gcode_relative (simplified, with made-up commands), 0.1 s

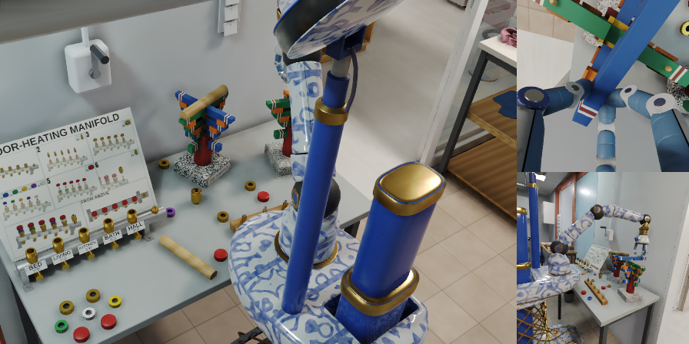R 511 -314 1030, -7 -9 -99, 34 93 -11, 10, tips 0 -19 146, 4 8 142, -5 8 142. Base. Camera -596 801 1964, 56 -52 -64, -62 -78 9

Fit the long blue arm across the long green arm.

G91 G1 X1.0 Y-2.5 Z-2.5 A0.1 B0.2 C0.9 S25.8
